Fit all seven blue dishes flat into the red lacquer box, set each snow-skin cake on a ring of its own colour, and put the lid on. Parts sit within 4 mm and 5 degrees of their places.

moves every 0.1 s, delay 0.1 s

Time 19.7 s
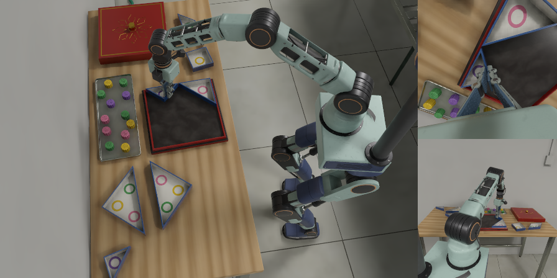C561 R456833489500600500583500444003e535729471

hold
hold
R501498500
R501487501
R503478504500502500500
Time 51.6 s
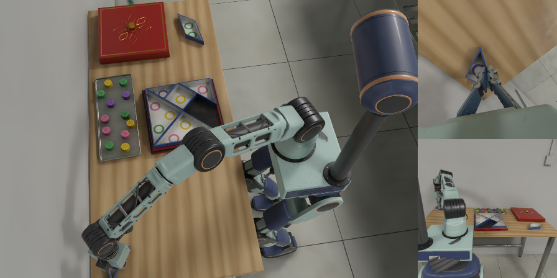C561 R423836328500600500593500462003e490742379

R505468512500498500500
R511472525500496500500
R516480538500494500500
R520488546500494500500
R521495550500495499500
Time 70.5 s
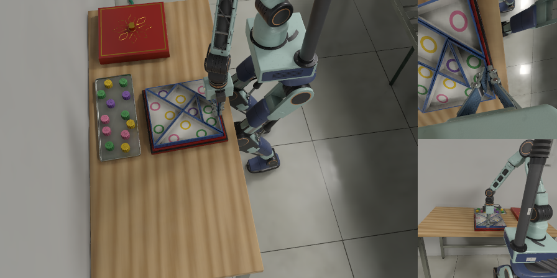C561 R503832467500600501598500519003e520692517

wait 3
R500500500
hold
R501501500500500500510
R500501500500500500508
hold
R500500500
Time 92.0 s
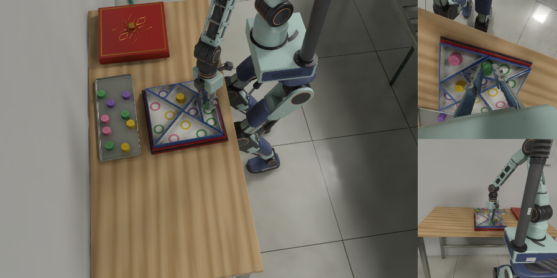C561 R494827472500600500566500425028e526689519

R500513500
R500509500
R500504501500501500506
hold
hold
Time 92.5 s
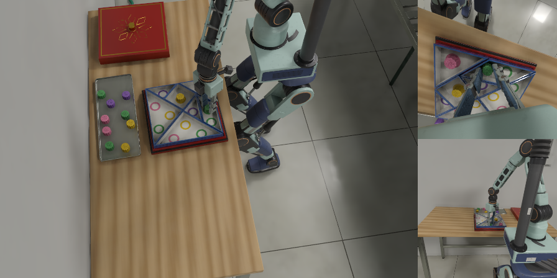C561 R495831473500600500565500424030e523691517

R500500499
R500498499
R500489500
R496480501
R478482502
R458489504500500500507
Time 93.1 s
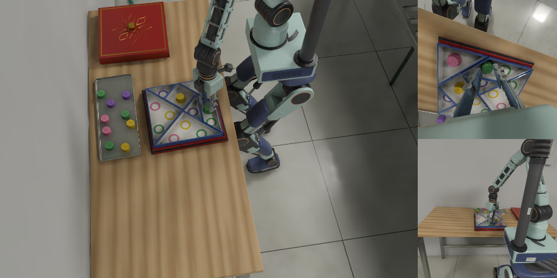C561 R494827473500600500565500424034e526689519

R448495505
R448498505
R448500505
R447500505
R447500505e470516503
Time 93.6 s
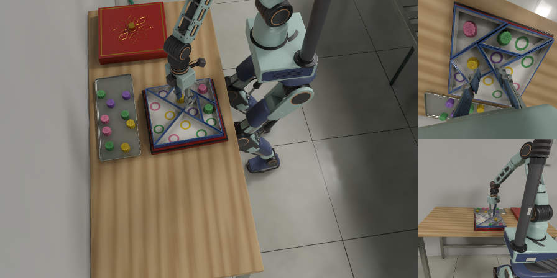C561 R468824475501600500565500424041e514694520

R447500505
R446500505
R448500505
R448500505
R448500505
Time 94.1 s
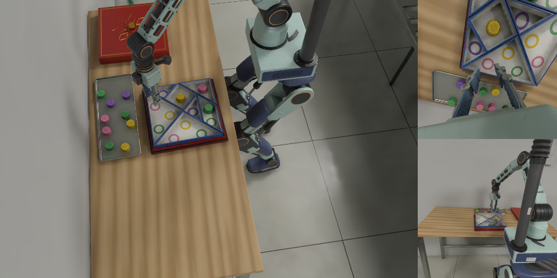C561 R440823478501600500565500424041e498704521

R448501505
R449501505
R449502505
R452503504
R462505503
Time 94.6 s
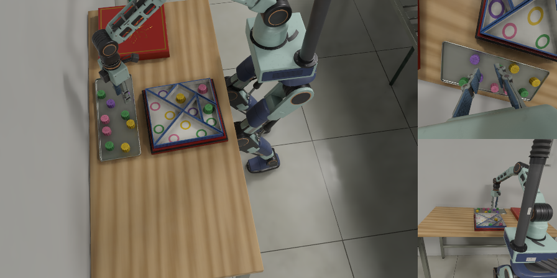C561 R411824481501600500565500424041e483721520

R475506502
R487504501
hold
hold
hold
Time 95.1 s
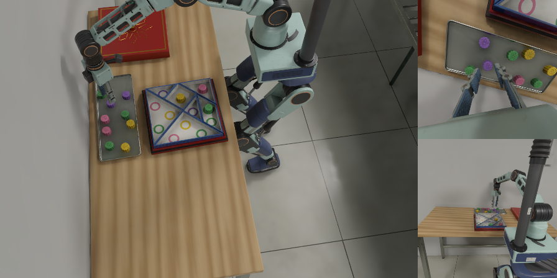C561 R399826483501600500565500424041e476733518

R500507499
R500515499
R500519499
R500517500
R500510500
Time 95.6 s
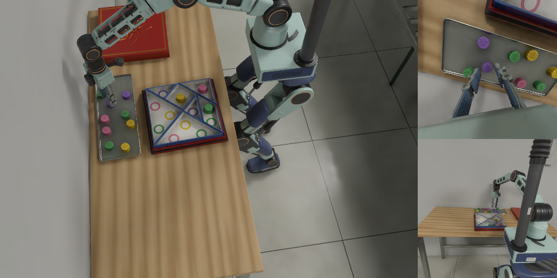C561 R399831482500600500565500424041e475734518

R500505500
hold
hold
R500500500500500500486
hold
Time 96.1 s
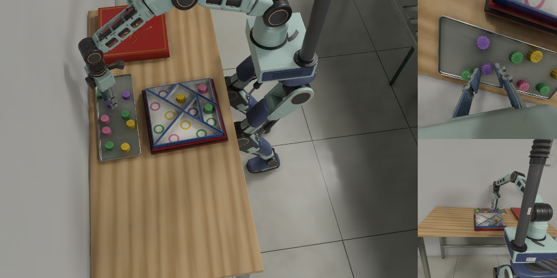C561 R399834482500600500565500424041e475736518

hold
hold
R500498500
R500487500
R502474500
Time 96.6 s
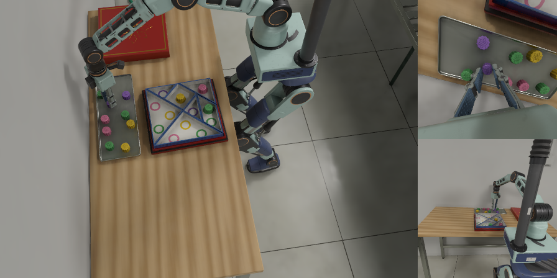C561 R399834482500600500565500424028e475736518

R514471499
R528476497
R541483494
R549489493
R553496493
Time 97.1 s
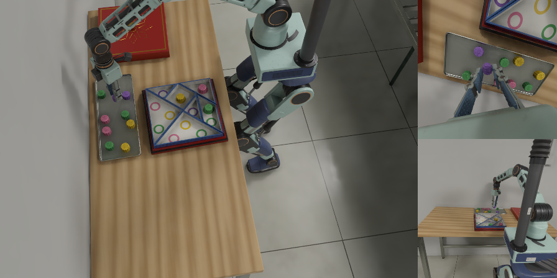C561 R410822481499600500565500424028e483720519

R553499493
R553500493
R552499493
R553500493
R553500493
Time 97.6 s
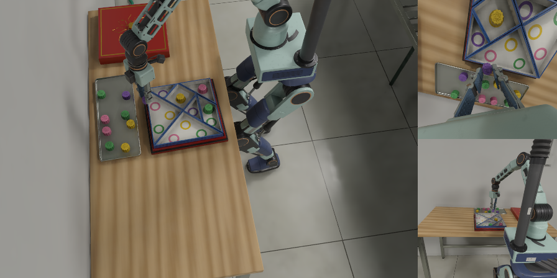C561 R439820477499600500565501424028e500703520

R552500494
R553500494
R552501493
R549503493
R537505495
